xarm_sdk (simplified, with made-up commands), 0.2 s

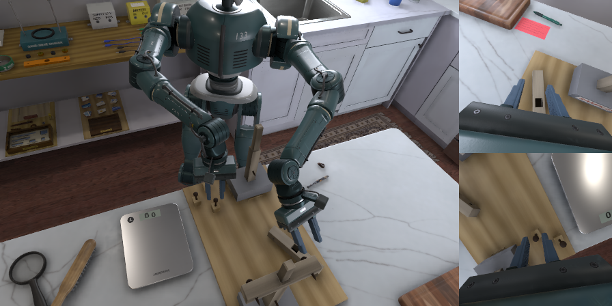R 597 44 89, 20 7 -98, 22 -97 -3, 26. L 709 307 87, 47 47 -75, 65 -76 -7, 44. Base. Camera 1084 87 817, -67 -2 -75, -10 99 6
right.set_servo_cartesian([597.3, 43.9, 89.1, -178.4, -12.4, 12.4])
right.set_gripper_position(199)
left.set_servo_cartesian([709.0, 306.8, 87.2, -174.6, -41.5, 37.0])
left.set_gripper_position(338)
base.move(0.0, 0.0, 0.0)

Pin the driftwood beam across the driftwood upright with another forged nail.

right.set_servo_cartesian([597.3, 43.9, 89.2, -178.3, -12.4, 12.4])
left.set_servo_cartesian([712.9, 293.9, 77.5, -179.0, -39.5, 50.4])
base.move(-0.2, 0.2, 0.0)
